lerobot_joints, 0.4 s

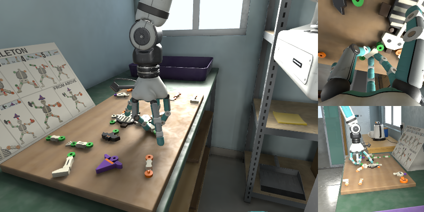R joints -7 36 123 0 21 134, 479 52 44, 0 0 -100, -61 -79 0, 16, tips 0 -16 147, 101 -33 138, 9 13 147, -10 14 146, -102 -33 138. Torso joints 712. Base. Camera 270 527 325, 33 -86 -39, -94 -35 -4
{"j1.pos": -7.0, "j2.pos": 36.4, "j3.pos": 122.8, "j4.pos": 0.2, "j5.pos": 20.8, "j6.pos": 134.2, "grip.pos": 10, "thumb_x.pos": 0.0, "thumb_y.pos": -16.0, "thumb_z.pos": 146.7, "index_x.pos": 101.4, "index_y.pos": -32.9, "index_z.pos": 137.7, "middle_x.pos": 9.4, "middle_y.pos": 12.9, "middle_z.pos": 147.2, "ring_x.pos": -9.8, "ring_y.pos": 13.6, "ring_z.pos": 146.0, "little_x.pos": -101.9, "little_y.pos": -32.7, "little_z.pos": 137.9, "t1.pos": 712.5, "forward.pos": 0.0, "left.pos": 0.0, "turn_left.pos": 0.0}

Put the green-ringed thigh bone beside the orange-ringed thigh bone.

{"j1.pos": -6.9, "j2.pos": 37.2, "j3.pos": 122.5, "j4.pos": 0.2, "j5.pos": 20.2, "j6.pos": 134.1, "grip.pos": 1, "thumb_x.pos": 0.0, "thumb_y.pos": -12.5, "thumb_z.pos": 145.0, "index_x.pos": 101.5, "index_y.pos": -32.8, "index_z.pos": 137.6, "middle_x.pos": 8.2, "middle_y.pos": 9.3, "middle_z.pos": 145.6, "ring_x.pos": -10.8, "ring_y.pos": 11.6, "ring_z.pos": 146.0, "little_x.pos": -101.7, "little_y.pos": -32.5, "little_z.pos": 138.1, "t1.pos": 712.5, "forward.pos": 0.0, "left.pos": 0.0, "turn_left.pos": 0.0}
